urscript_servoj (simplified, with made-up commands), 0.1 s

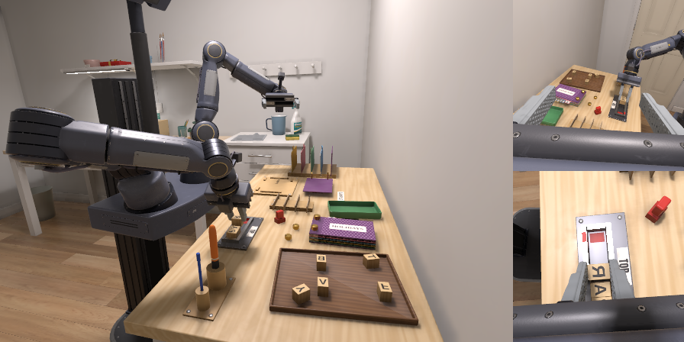R joints 63 52 74 116 133 -58 -63, 381 -167 833, -6 51 -86, 99 12 0, 27. L joints 37 1 3 111 61 88 60, 387 227 1102, 37 -92 -16, -93 -38 4, 110. Torso joints 437. Base. Camera 719 -820 1172, -37 88 -28, 93 38 -4
right: servoj([1.1021, 0.9098, 1.2878, 2.0256, 2.3289, -1.0199, -1.0957])
right: rq_move(192)
left: servoj([0.6384, 0.0167, 0.0461, 1.9422, 1.0624, 1.5308, 1.0477])
left: rq_move(0)
set_torso([0.437])
set_base([0.000, 0.000, 0.0000])

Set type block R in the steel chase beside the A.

right: servoj([1.0986, 0.9155, 1.2802, 2.0227, 2.3256, -1.0212, -1.1048])
right: rq_move(201)
set_base([0.000, 0.000, -0.0001])
